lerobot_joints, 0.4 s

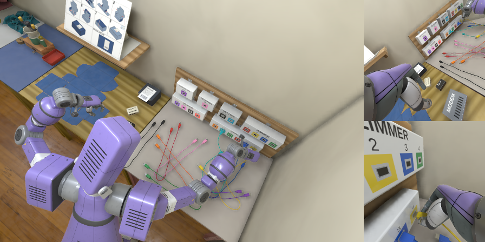R joints 67 42 7 61 -7 -67 91, 581 -679 99, 55 -19 -81, -23 -97 7, 4, tips 14 32 124, 16 57 126, 7 45 63, -10 44 55. L joints 84 59 -22 122 82 -94 15, 458 219 263, 0 -1 -100, -82 57 -1, 15, tips 15 -25 124, 15 -68 125, 6 -43 75, -10 -40 67. Torso joints 387. Base. Camera -33 -281 1251, 51 5 -86, 27 -96 10
{"right_j1.pos": 66.6, "right_j2.pos": 42.2, "right_j3.pos": 7.1, "right_j4.pos": 60.5, "right_j5.pos": -6.7, "right_j6.pos": -67.0, "right_j7.pos": 91.2, "right_grip.pos": 4, "right_thumb_x.pos": 14.2, "right_thumb_y.pos": 32.3, "right_thumb_z.pos": 124.4, "right_index_x.pos": 15.9, "right_index_y.pos": 57.1, "right_index_z.pos": 125.6, "right_middle_x.pos": 6.6, "right_middle_y.pos": 44.7, "right_middle_z.pos": 62.9, "right_ring_x.pos": -10.0, "right_ring_y.pos": 43.6, "right_ring_z.pos": 55.3, "left_j1.pos": 84.0, "left_j2.pos": 58.5, "left_j3.pos": -21.7, "left_j4.pos": 122.3, "left_j5.pos": 82.4, "left_j6.pos": -94.3, "left_j7.pos": 14.8, "left_grip.pos": 16, "left_thumb_x.pos": 15.0, "left_thumb_y.pos": -25.3, "left_thumb_z.pos": 124.4, "left_index_x.pos": 15.1, "left_index_y.pos": -68.0, "left_index_z.pos": 125.3, "left_middle_x.pos": 6.2, "left_middle_y.pos": -43.3, "left_middle_z.pos": 74.6, "left_ring_x.pos": -10.0, "left_ring_y.pos": -40.1, "left_ring_z.pos": 66.5, "t1.pos": 386.6, "forward.pos": 0.0, "left.pos": 0.0, "turn_left.pos": 0.0}

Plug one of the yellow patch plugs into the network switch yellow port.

{"right_j1.pos": 68.2, "right_j2.pos": 41.8, "right_j3.pos": 6.3, "right_j4.pos": 58.6, "right_j5.pos": -7.3, "right_j6.pos": -66.0, "right_j7.pos": 91.2, "right_grip.pos": 0, "right_thumb_x.pos": 19.3, "right_thumb_y.pos": 65.6, "right_thumb_z.pos": 109.3, "right_index_x.pos": 22.9, "right_index_y.pos": 24.0, "right_index_z.pos": 107.6, "right_middle_x.pos": 6.6, "right_middle_y.pos": 44.7, "right_middle_z.pos": 63.0, "right_ring_x.pos": -10.0, "right_ring_y.pos": 43.7, "right_ring_z.pos": 55.2, "left_j1.pos": 84.1, "left_j2.pos": 58.4, "left_j3.pos": -21.8, "left_j4.pos": 122.1, "left_j5.pos": 82.3, "left_j6.pos": -94.4, "left_j7.pos": 14.7, "left_grip.pos": 16, "left_thumb_x.pos": 15.2, "left_thumb_y.pos": -24.6, "left_thumb_z.pos": 124.7, "left_index_x.pos": 15.6, "left_index_y.pos": -68.3, "left_index_z.pos": 125.8, "left_middle_x.pos": 6.1, "left_middle_y.pos": -43.1, "left_middle_z.pos": 74.5, "left_ring_x.pos": -10.0, "left_ring_y.pos": -40.0, "left_ring_z.pos": 66.6, "t1.pos": 386.6, "forward.pos": 0.0, "left.pos": 0.0, "turn_left.pos": 0.0}
